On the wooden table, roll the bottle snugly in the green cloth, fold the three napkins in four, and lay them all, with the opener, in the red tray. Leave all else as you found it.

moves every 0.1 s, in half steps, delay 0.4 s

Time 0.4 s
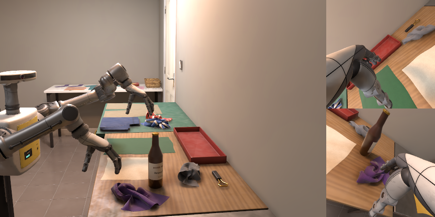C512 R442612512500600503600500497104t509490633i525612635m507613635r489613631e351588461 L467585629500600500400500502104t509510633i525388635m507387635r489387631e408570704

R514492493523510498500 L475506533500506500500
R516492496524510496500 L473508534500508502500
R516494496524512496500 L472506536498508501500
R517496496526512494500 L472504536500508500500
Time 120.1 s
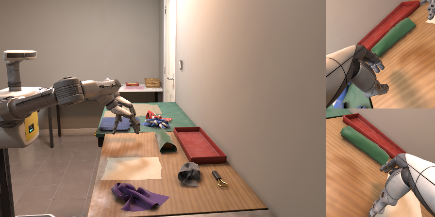C512 R449612633500600500599500512104t509490633i524608636m507613635r489614631e404545546 L442611692500600500400500502040t514478634i525421635m507421635r489420631e373584768

B508450500
B509444500
B510439500
B510436500
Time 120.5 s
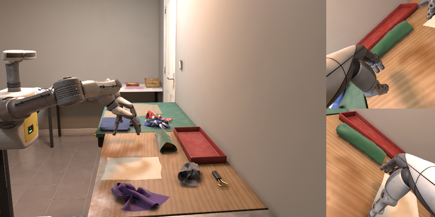C512 R451612626500600499599500512104t509490633i525612635m507613635r489614631e406545537 L444611685500600499400500502040t514478634i525421635m507421635r489420631e375584760

B510436500
B510437500
B509442500
B508447500
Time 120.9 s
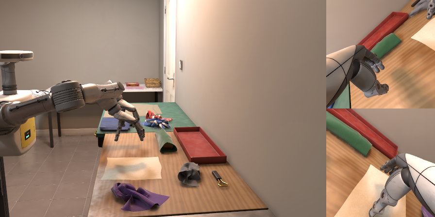C512 R458612601500600500599500512104t509490633i525612635m507613635r489614631e413545514 L451611661500600500400500502040t514478634i525421635m507421635r489420631e382584736

B507455500
B506464500
B504474500
B502485500
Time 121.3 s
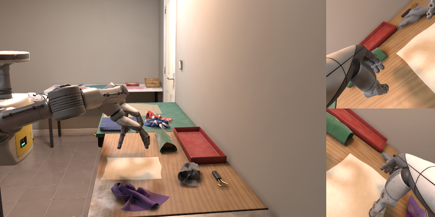C512 R465612574500600500599500512104t509490633i525612635m507613635r489614631e421545487 L458611633500600500400500502040t514478634i525421635m507421635r489420631e389584710

hold
hold
hold
hold
